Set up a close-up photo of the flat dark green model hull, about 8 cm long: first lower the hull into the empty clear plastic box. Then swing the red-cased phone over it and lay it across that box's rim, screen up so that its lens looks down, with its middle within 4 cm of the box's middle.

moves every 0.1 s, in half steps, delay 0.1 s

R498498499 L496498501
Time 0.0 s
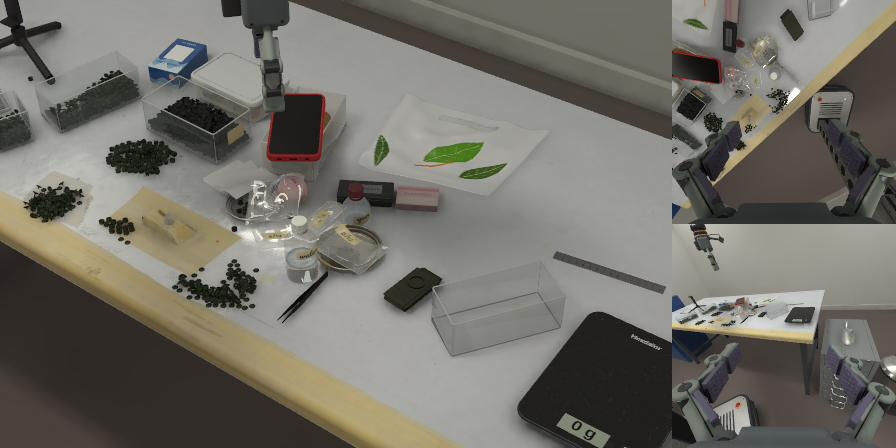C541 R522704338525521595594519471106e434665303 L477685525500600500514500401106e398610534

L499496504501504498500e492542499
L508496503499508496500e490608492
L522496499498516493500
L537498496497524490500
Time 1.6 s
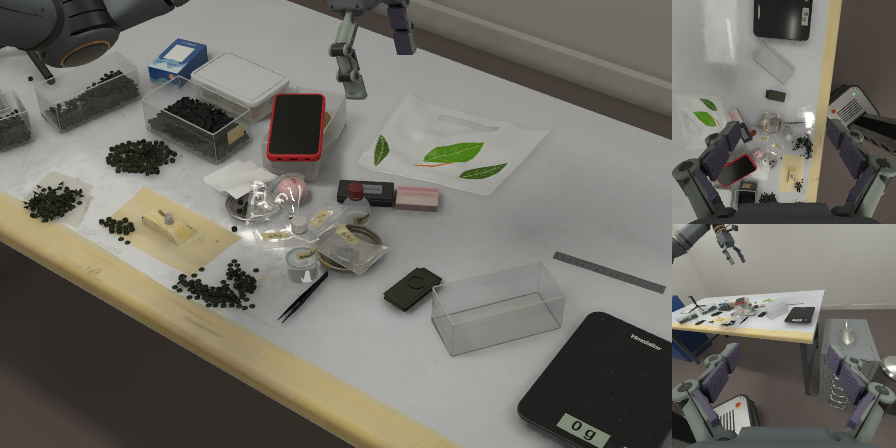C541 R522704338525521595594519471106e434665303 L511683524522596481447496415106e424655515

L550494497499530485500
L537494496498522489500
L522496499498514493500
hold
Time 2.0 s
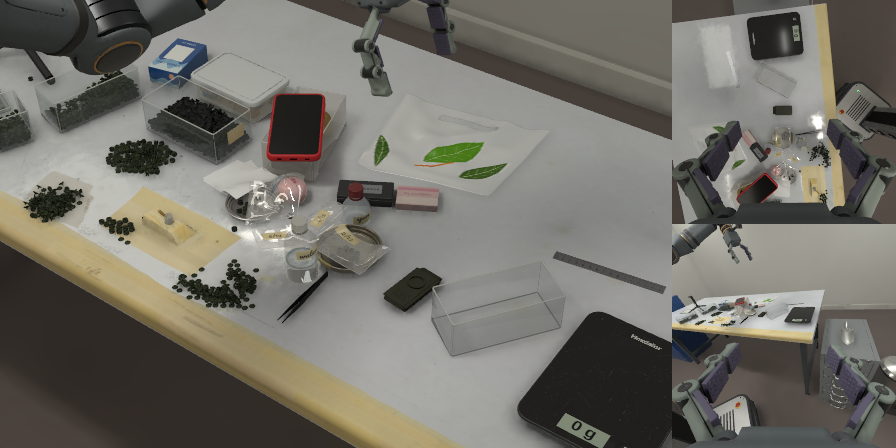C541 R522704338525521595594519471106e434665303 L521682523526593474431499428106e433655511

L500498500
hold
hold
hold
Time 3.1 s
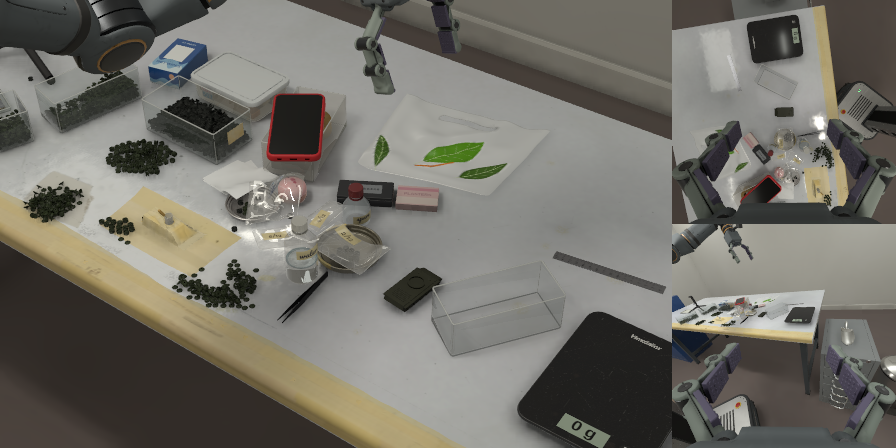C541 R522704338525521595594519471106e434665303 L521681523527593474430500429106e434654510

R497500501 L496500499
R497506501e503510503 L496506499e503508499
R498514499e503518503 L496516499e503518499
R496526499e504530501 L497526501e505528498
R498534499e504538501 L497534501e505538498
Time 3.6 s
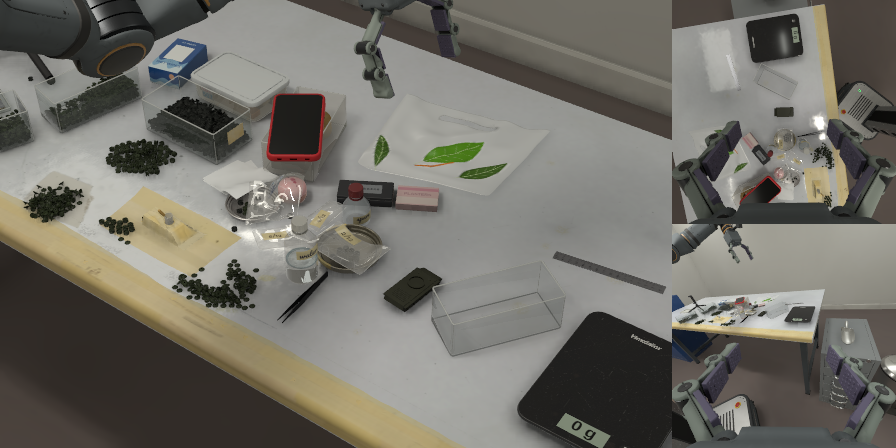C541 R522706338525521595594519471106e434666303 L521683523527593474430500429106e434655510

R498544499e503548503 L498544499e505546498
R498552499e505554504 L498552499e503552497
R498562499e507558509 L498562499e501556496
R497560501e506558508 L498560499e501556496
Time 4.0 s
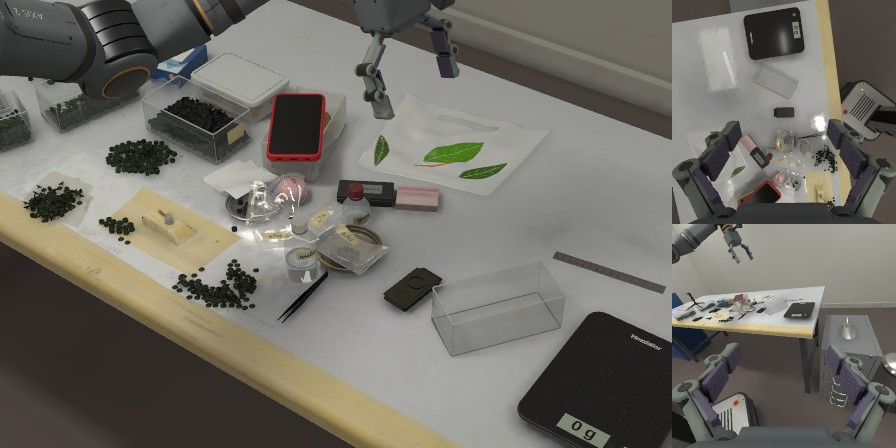C541 R522714338525521595594519471106e434673304 L521691523527593474430500429106e434663510

R497558501e506556506 L496558499e501556496
R497552501e503554503 L498552499e503554499
R496552499e503554503 L496552501e503554499
R498550499e503554503 L497552501e503554499
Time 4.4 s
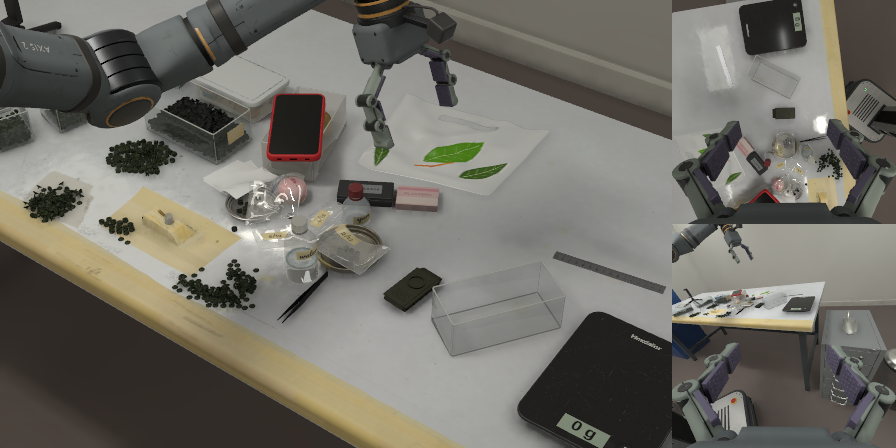C541 R522724338525521595594519471106e435683304 L521702523527593474430500429106e434672510

R498552499e503554503 L497552501e503554497
R498550499e504554501 L498550499e503554497
R497552501e503554503 L498550499e503554497
R497550501e502554501 L498550499e503552497
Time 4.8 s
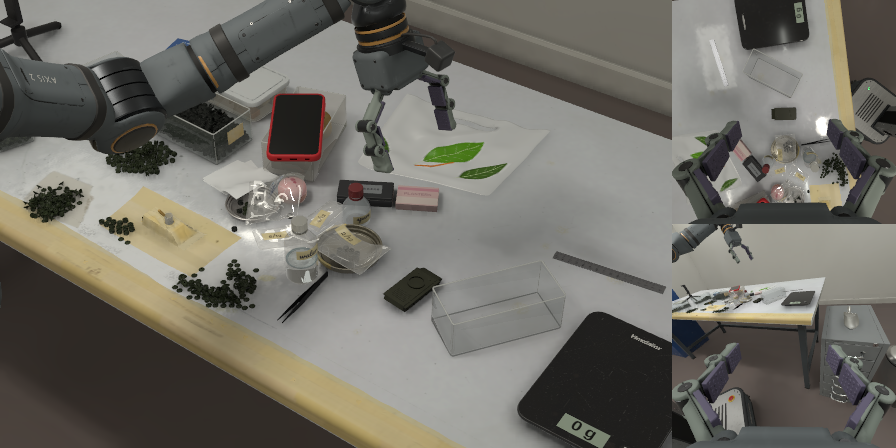C541 R522733338525521595594519471106e435692304 L521710523527593474430500429106e434681510

R497548501e502552501 L498548499e503552497
R498550499e503552503 L498552499e503552497
R498550499e503552503 L498550499e503552497
R498550499e504552501 L496550499e503552499
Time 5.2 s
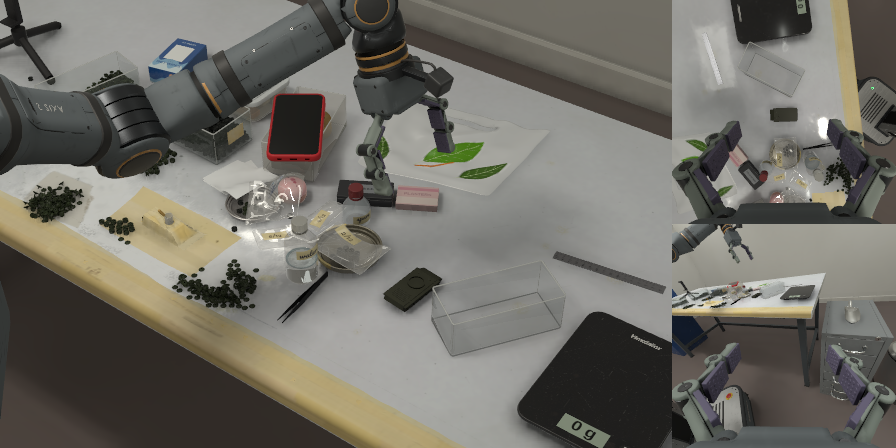C541 R522741338525521595594519471106e435701304 L521719523527593474430500429106e434690510

R498550499e503554503 L498550499e503552499
R498548499e502552501 L497548501e503552499
R498550499e503554503 L497552501e503552499
R497548501e502552501 L498548499e503552499
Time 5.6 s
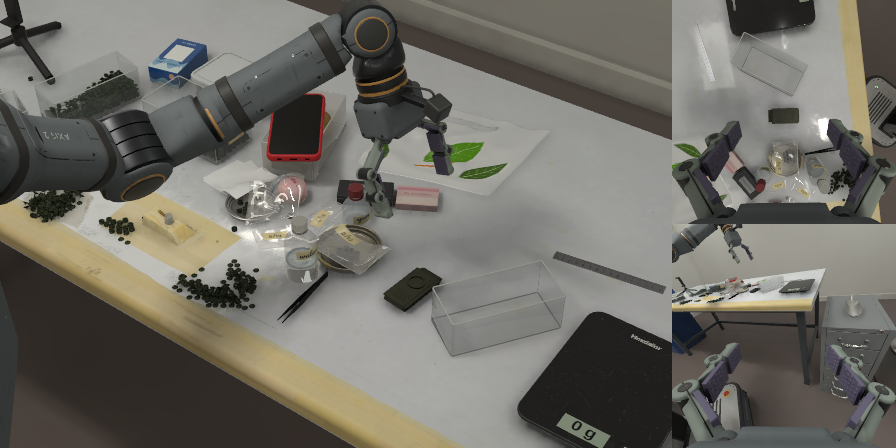C541 R522752338525521595594519471106e435710304 L521729523527593474430500429106e434699510

R497550501e503552503 L498550499e503552499
R497548501e502552501 L498546499e503550499
R498550499e503552503 L498550499e503552499
R498550499e504552501 L498550499e503552499
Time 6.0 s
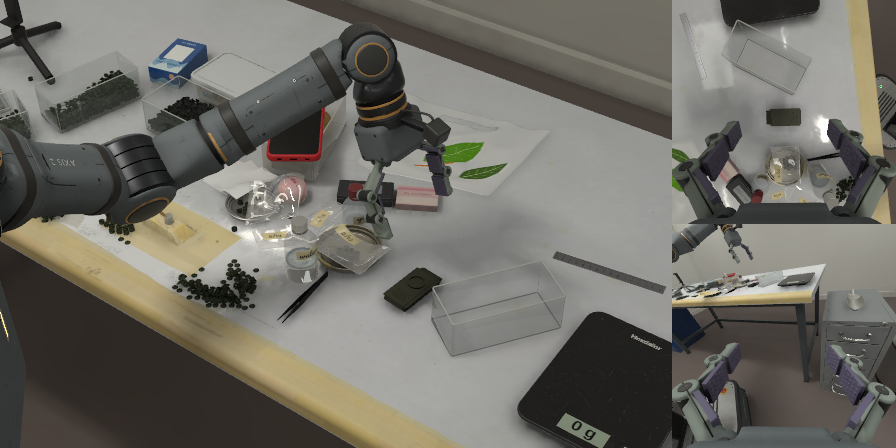C541 R522760338525521595594519471106e435719304 L521738523527593474430500429106e434708510

R498550499e503552503 L498550499e503552499
R498550499e503552503 L498550499e503552499
R498548499e502552501 L498548499e503552499
R498548499e502554501 L498548499e503552499
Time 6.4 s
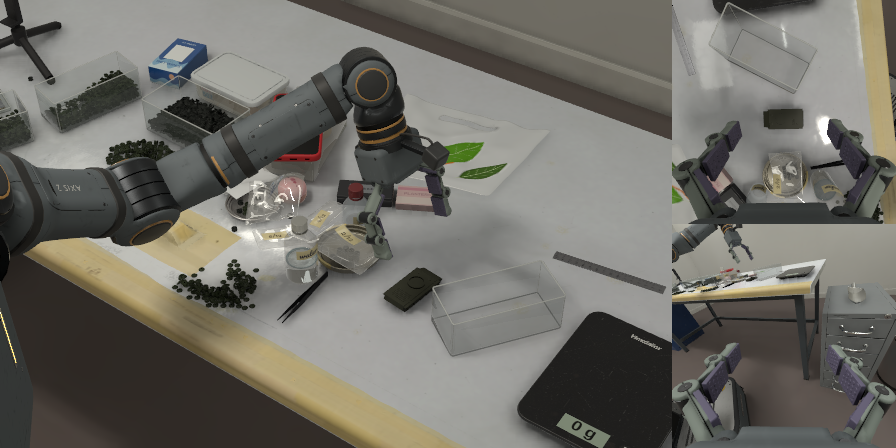C541 R522769338525521595594519471106e435728304 L521747523527593474430500429106e434717510

R498548499e502554501 L498548499e503552499
R497546501e500552500 L497546501e503552499
R497540501e497550497 L497540501e504550499
R497530501e498540495 L497530501e504540499
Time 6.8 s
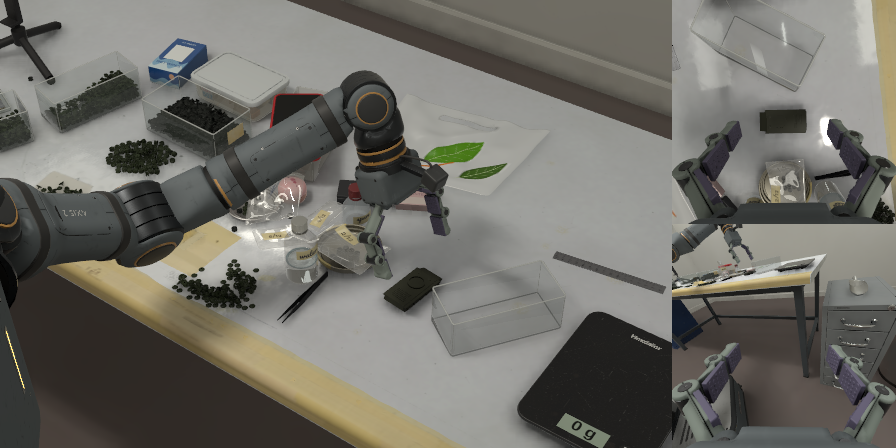C541 R522778338525521595594519471106e435737304 L521755523527593474430500429106e434726510

R498520499e501528498 L498520499e504528499
hold
hold
hold
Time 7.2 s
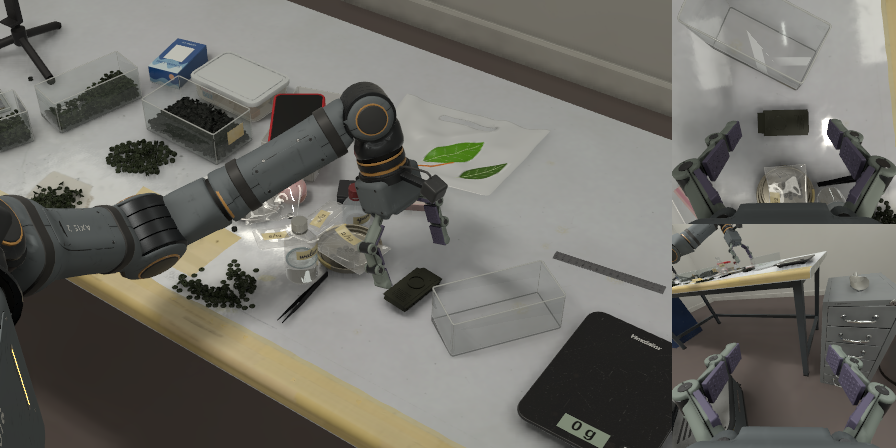C541 R522781338525521595594519471106e434742303 L521759523527593474430500429106e434732510

L498514499
L497526501
L499540502
L499546502
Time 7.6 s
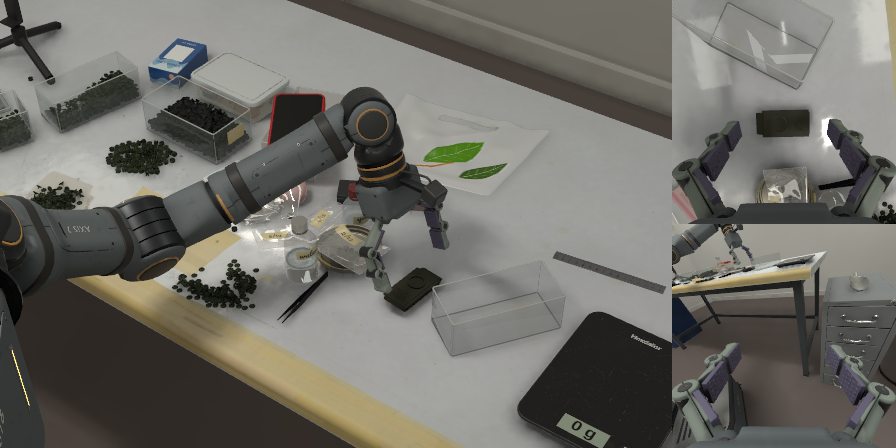C541 R522781338525521595594519471106e434742303 L521761523526593474430500429106e434732510

L499544502
L497534501
L499518502
L498508499
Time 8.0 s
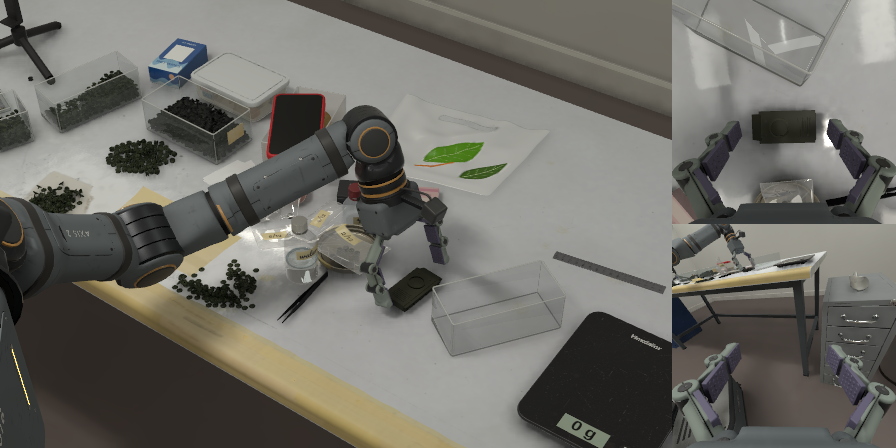C541 R522781338525521595594519471106e434742303 L522768523526593473430500429106e433734509

hold
hold
hold
L498498499500500500468
hold
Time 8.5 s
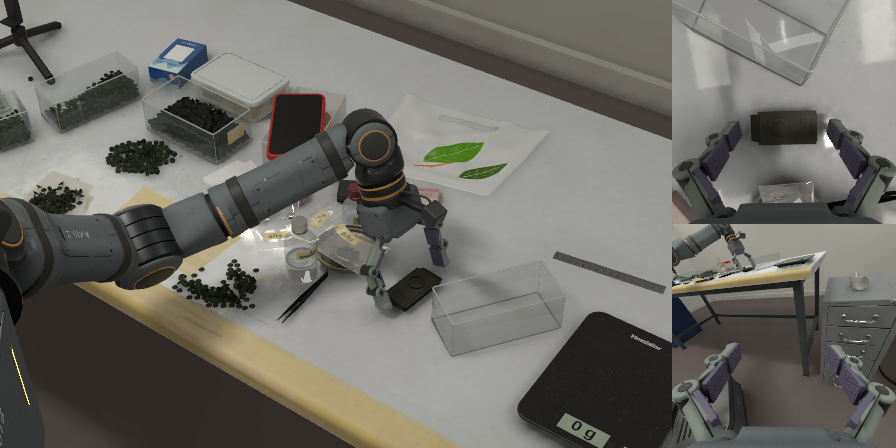C541 R522781338525521595594519471106e434742303 L522769523527593474430500429106e433734508

hold
hold
hold
hold
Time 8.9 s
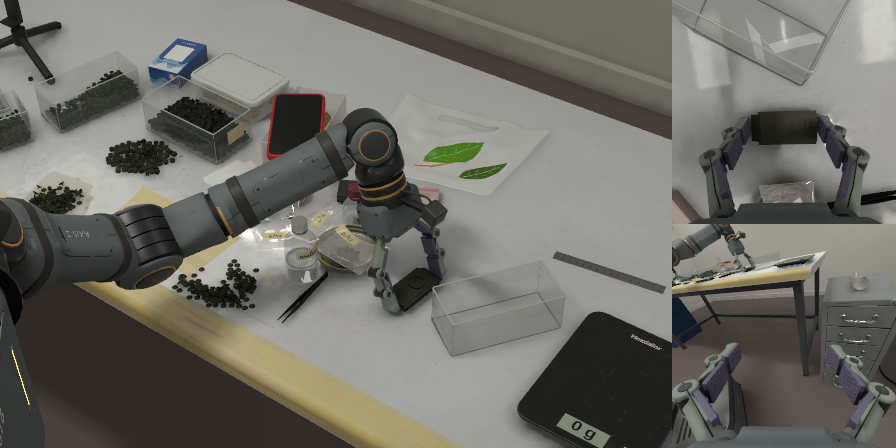C541 R522781338525521595594519471106e434742303 L522769523527593474430500429084e433734508

L497500501500500500500
hold
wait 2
L498486499
L498468499500502500500
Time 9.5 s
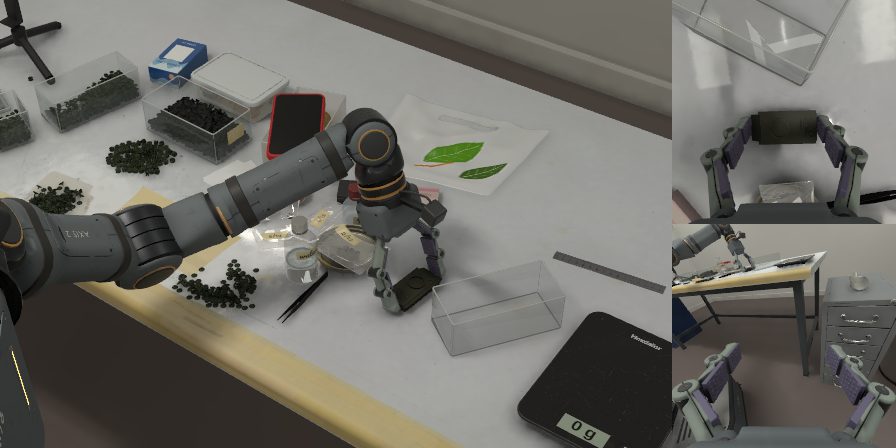C541 R522782338525521595594519471106e434742303 L522769523527593474430500429083e433734509

L500438500501506498500
L498414499501510498500
L504394495501512498500
L515392488501516498500
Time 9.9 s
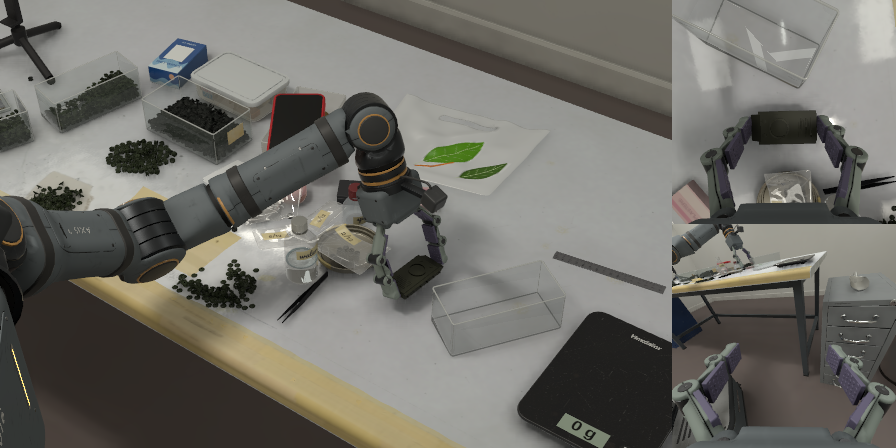C541 R522781338525521595594519471106e434742303 L522761523527593473428501431083e434732510

L539420474503524497500
L564456457503534497500
L583486445504542495500
L592498439504544495500
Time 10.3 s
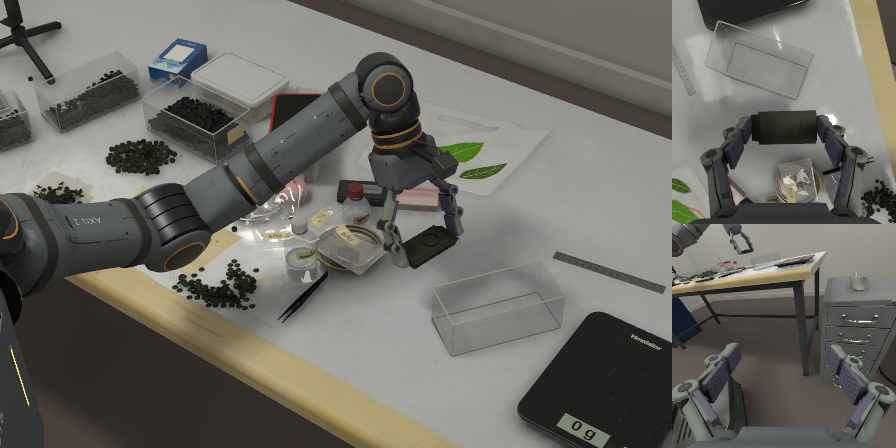C541 R522781338525521595594519471106e434742303 L527747520524593471420502441083e445726507

L586502443505540493500
L576502448505534493500
L558500461505526493500
L542500472504520495500
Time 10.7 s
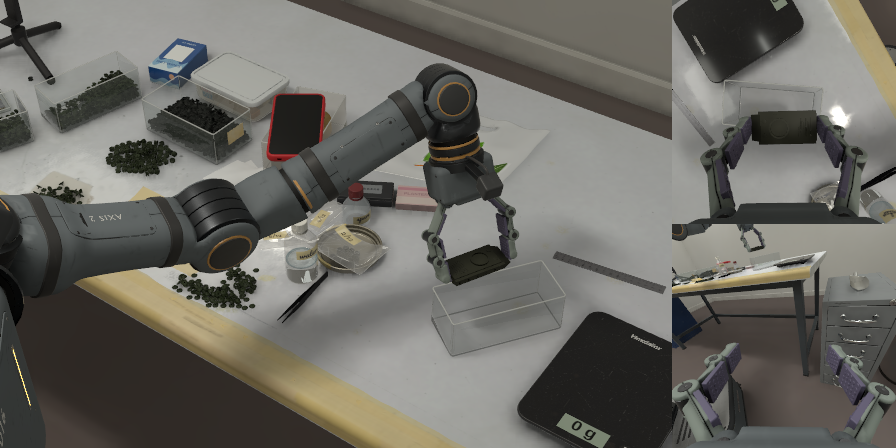C541 R522782338525521595594519471106e434742303 L542747510519592466408505462083e460715496

L522500486
hold
hold
hold
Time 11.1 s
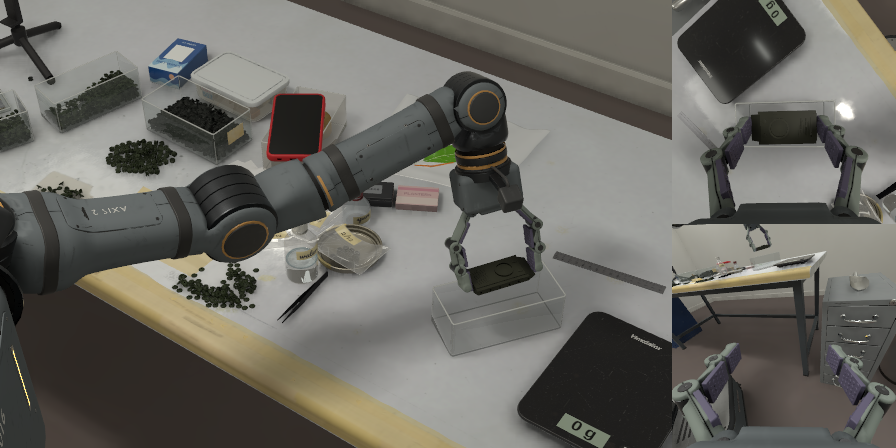C541 R522782337525521595594519471106e434742303 L548747506517593466405507471083e464708493

L496498499
hold
hold
L496514499
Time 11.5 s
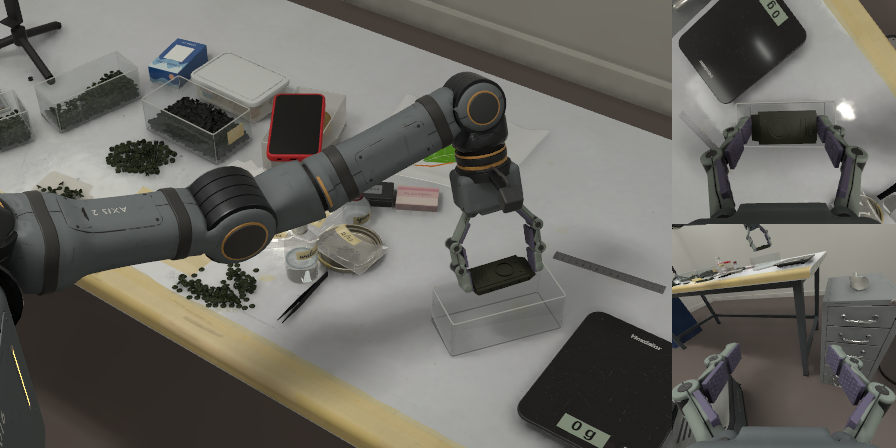C541 R522782338525521595594519471106e434742303 L548747506518593467405507470083e464708493

L496530499
L496556499
L496572499500502500500
L496580499
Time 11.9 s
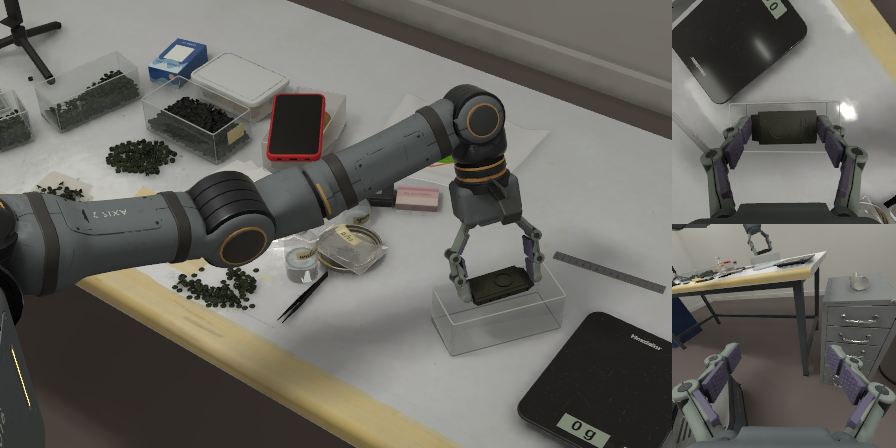C541 R522782338525521595594519471106e434742303 L548753506517593466405507471083e464710492

L496574499
L496556501
L496538501
L496518501
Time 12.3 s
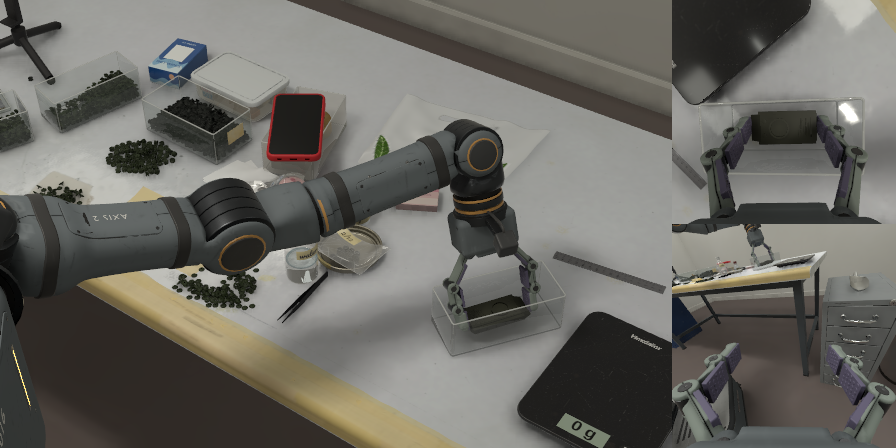C541 R522782338525521595594519471106e434742303 L548765506517593466404507471083e464712492

hold
L496500499
hold
hold
L498498499500500500510
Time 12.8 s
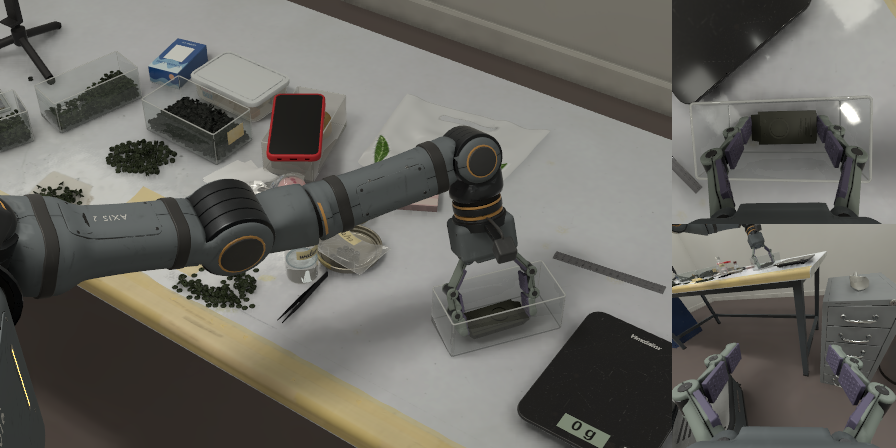C541 R522782338525521595594519471106e434742303 L548767506517593466404507471083e464712492

hold
hold
hold
hold
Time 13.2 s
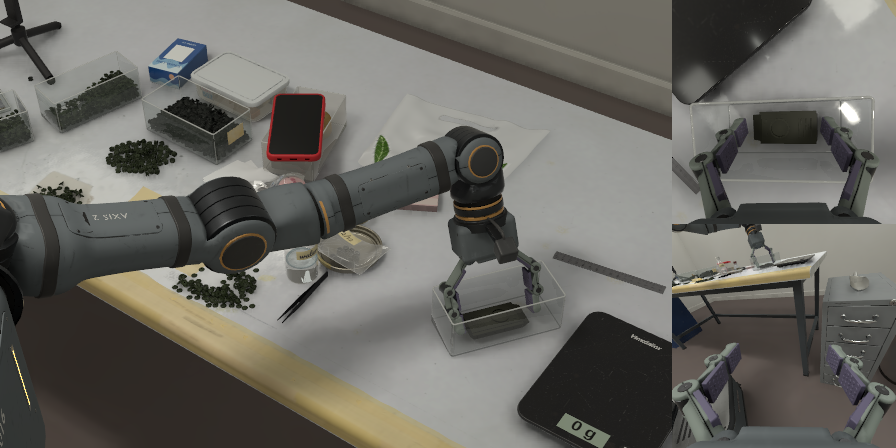C541 R522782338525521595594519471106e434742303 L548767506517593466404507471093e464711491

hold
hold
hold
L494496498
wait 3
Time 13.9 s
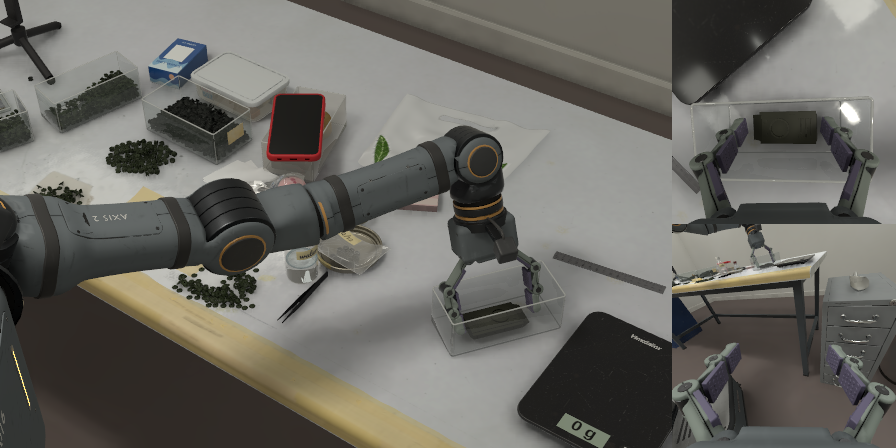C541 R522782338525521595594519471106e434742303 L548767506517593466404507471093e464712491

hold
L496482501
L496462501
L496430501
L496406501498500499512
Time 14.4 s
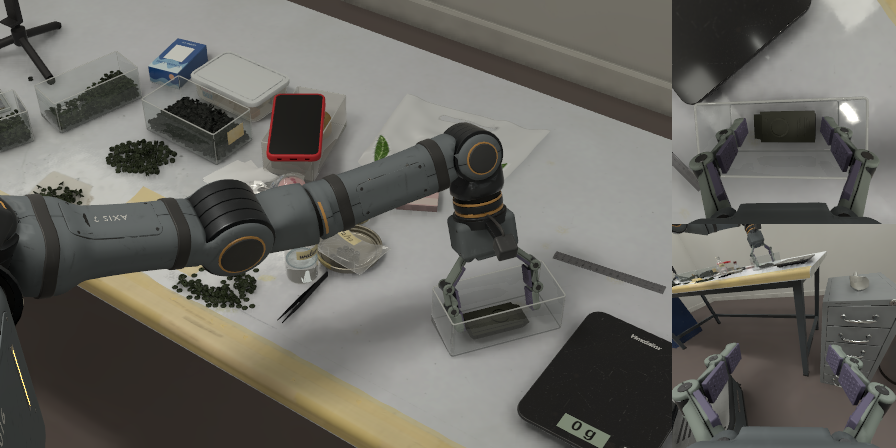C541 R522782338525521595594519471106e434742303 L548765506517593466404507471093e463712492

L488386509
L481382519498498499500
L474406531500488500500
L472438537498476499500
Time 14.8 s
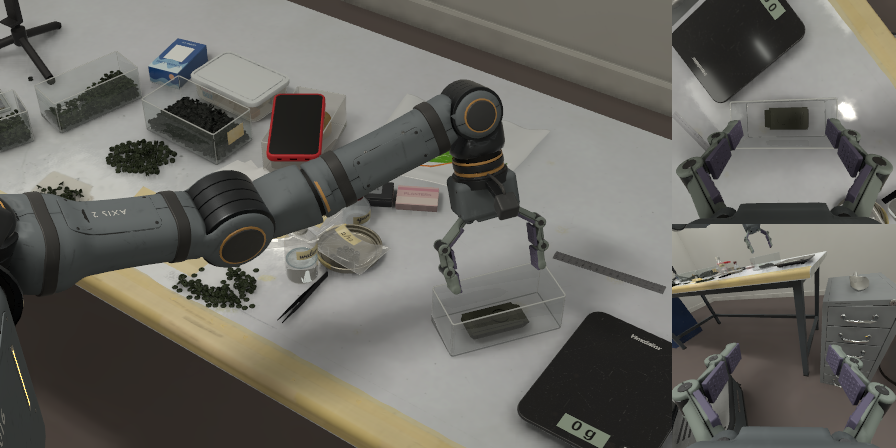C541 R522782338525521595594519471106e434742303 L547748507517592466405507471106e464710493

L470472536498464499500
L473488535496458499500
L470496538498454499500
L467498546498454499500
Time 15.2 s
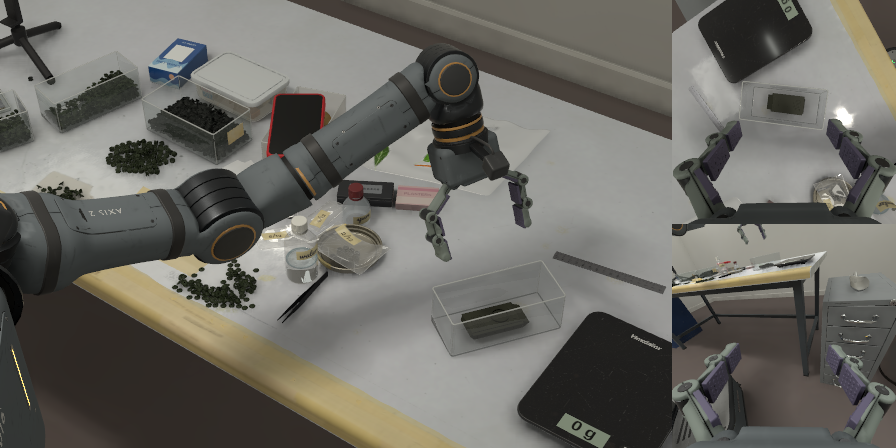C541 R522782338525521595594519471106e434742303 L542740513524592470411508454105e459714498

L461500550499454497500
L460502554497454497500
L459502556497454497500
L459502556497454497500
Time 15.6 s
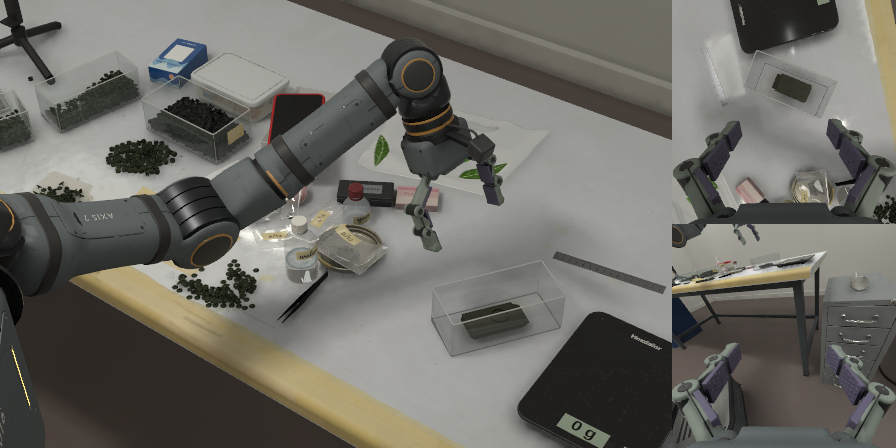C541 R522782338525521595594519471106e434742303 L537740522533592477428509432105e450721504

L459500556499454497500
L459502556499454497500
L459500556499454497500
L459502556499454497500
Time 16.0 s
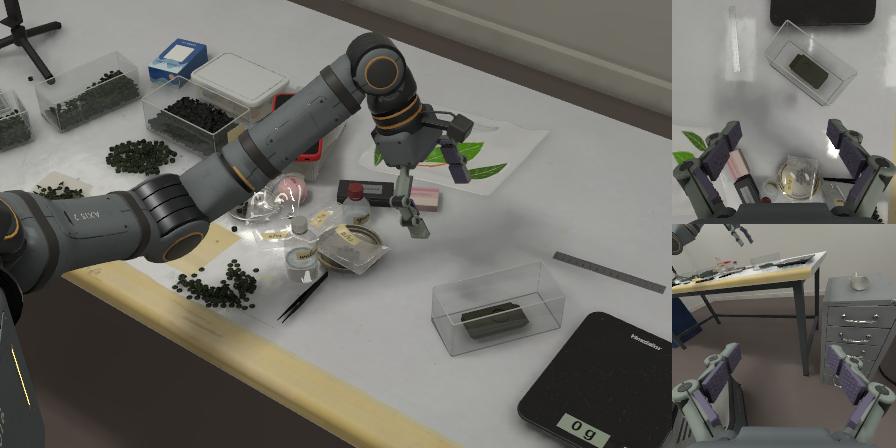C541 R522782338525521595594519471106e434742303 L530740531540591486450509414105e440725511

L457502555499454497500
L457502555499454497500
L457502555497454497500
L459500556497454497500
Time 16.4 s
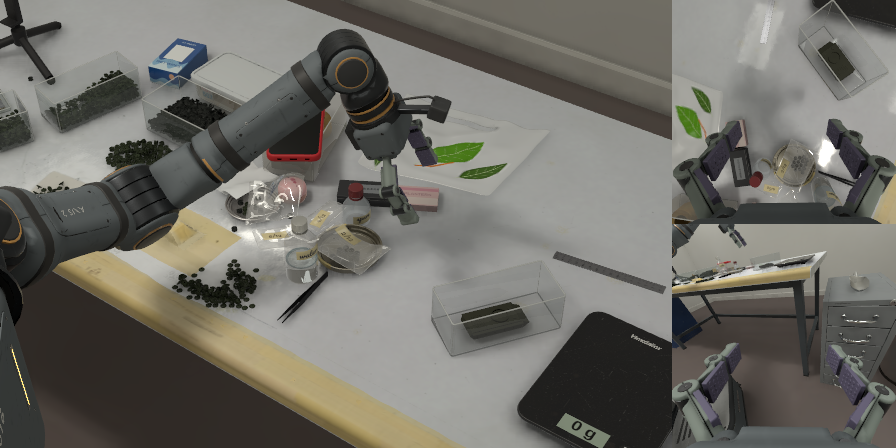C541 R522782338525521595594519471106e434742303 L524741540543590496472509404105e430725517

L459500556499454497500
L458500557499454497500
L457502555499454497500
L457502555499454497500
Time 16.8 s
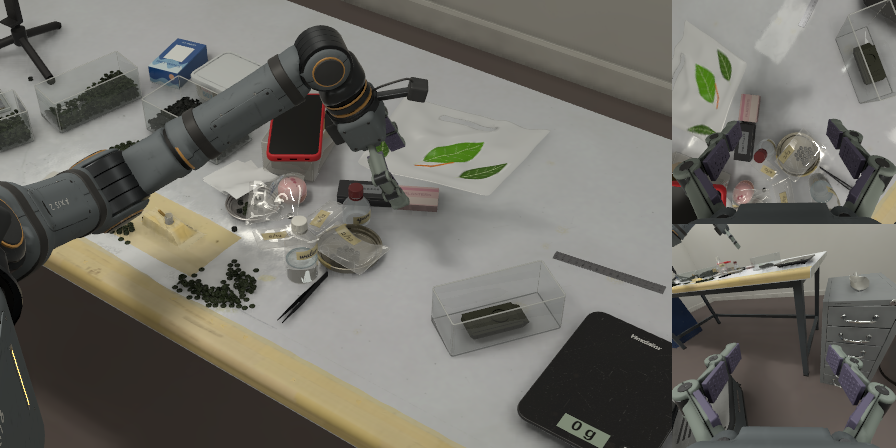C541 R522781338525521595594519471106e434742303 L517741551544589509503508400105e421722523

L457502555499454497500
L457500555499454497500
L457500555499454497500
L455500554499454497500
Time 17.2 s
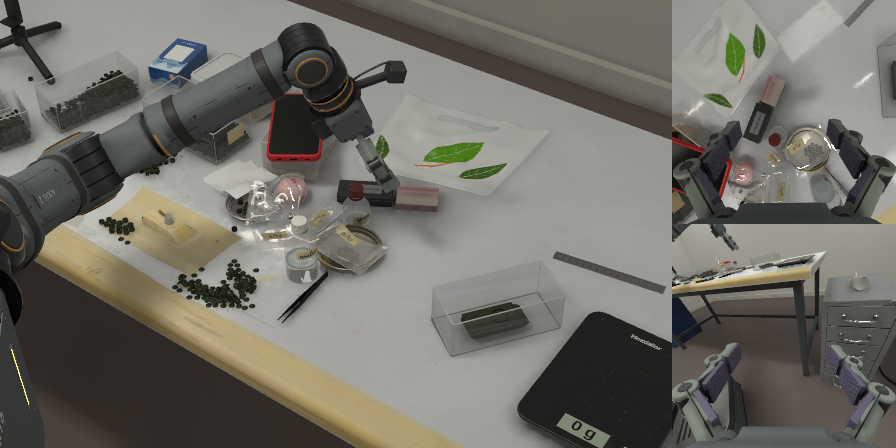C541 R522781338525521595594519471106e434742303 L511742559542589518527507404105e413718527

L455500554499452497500
L455500554499452497500
L457500555501454498500
L457500555501454498500
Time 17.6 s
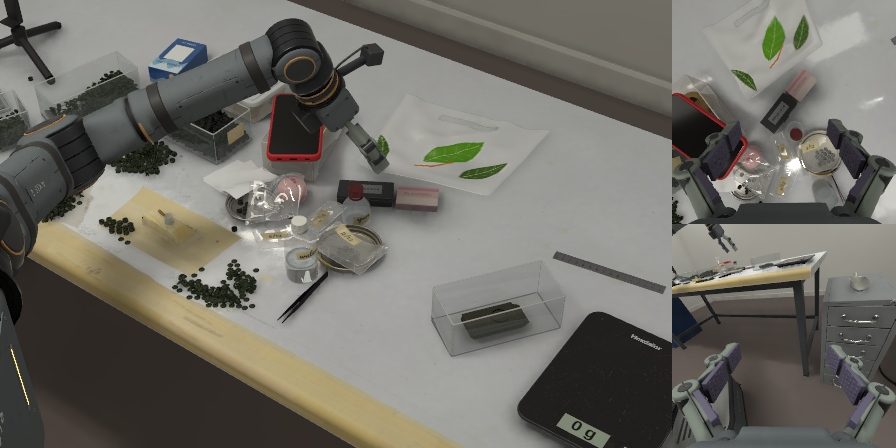C541 R522781338525521595594519471106e434742303 L504742569537588528553505415105e408713529

L457500555499454497500
L455500554499452497500
L455502554499454497500
L455500554501454498500
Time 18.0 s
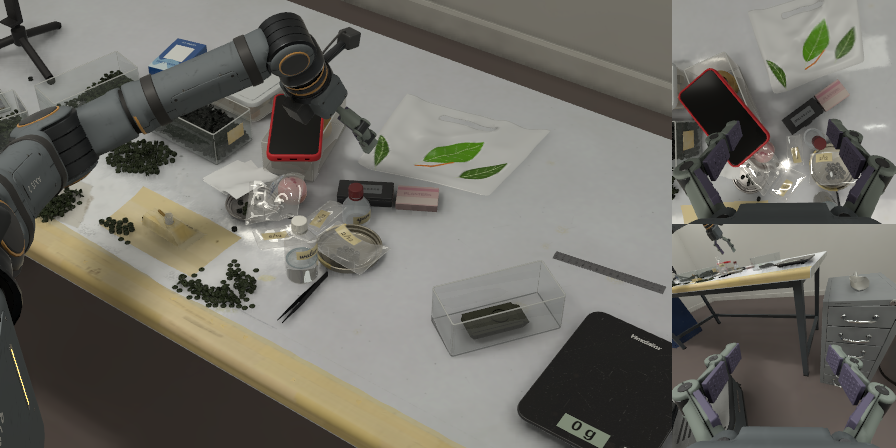C541 R522781338525521595594519471106e434742303 L496743580528588538577503436105e406711530

L456500552499454497500
L456500552499452497500
L456502552499452497500
L456502552500454500500
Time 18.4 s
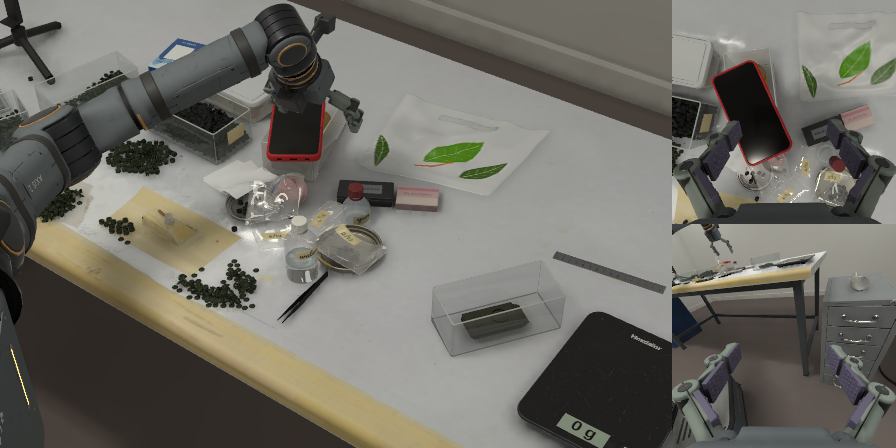C541 R522781338525521595594519471106e434742303 L490743588519588543590502456105e408711530

L459502549500456500500
L464500542500462500500
L472500532501470498500
L477498522501478498500
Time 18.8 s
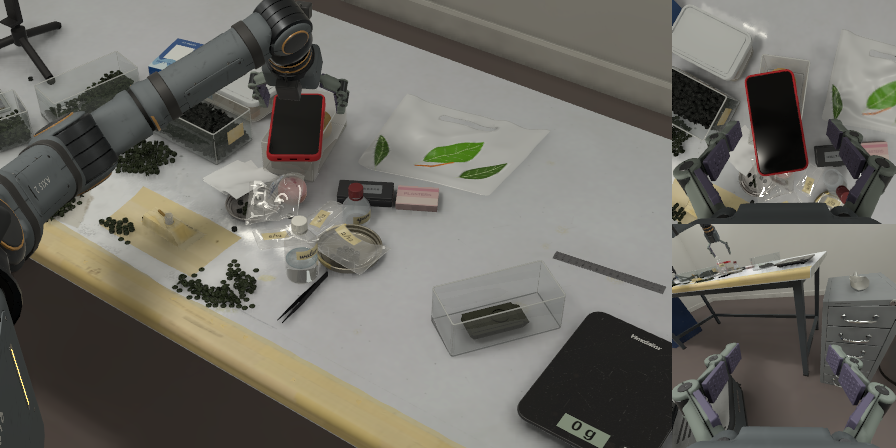C541 R522781338525521595594519471106e434742303 L483744598507589545599500485105e413713529

hold
L492498504502494501500
hold
L498498499
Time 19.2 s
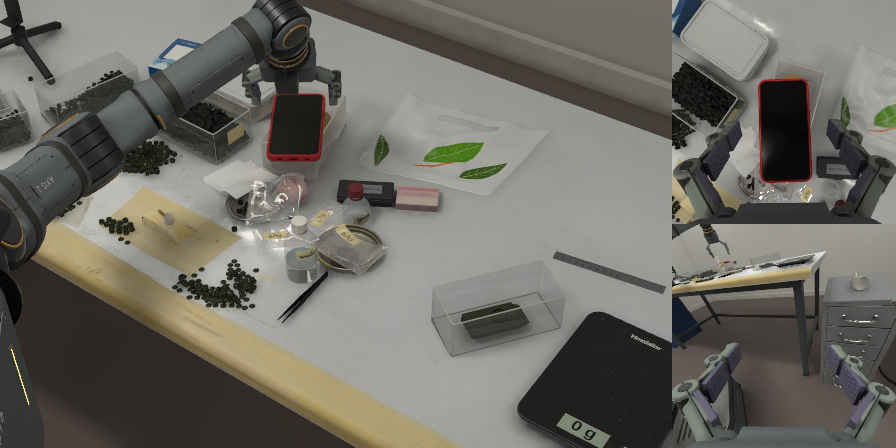C541 R522781338525521595594519471106e434742303 L480744601503589546600499494105e415713528

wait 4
L499498497
hold
L501496498
hold
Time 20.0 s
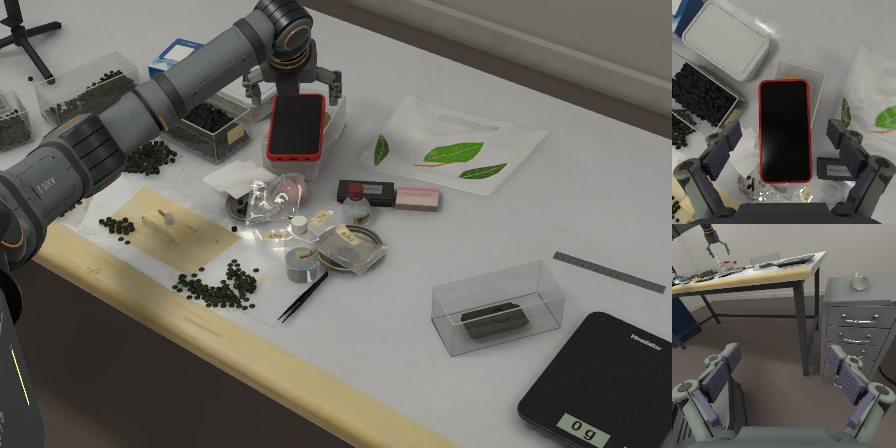C541 R522781338525521595594519471106e434742303 L480744601502588547600500495105e415713528

hold
hold
L497508497
L497520497
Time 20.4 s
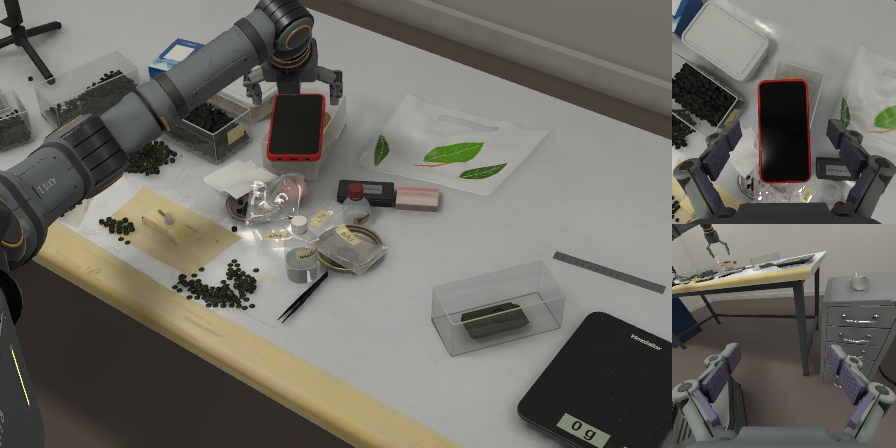C541 R522781338525521595594519471106e434742303 L480744601502588547600500495105e416713528

L495534496
L498538495
L498536495
L498528495501498498500
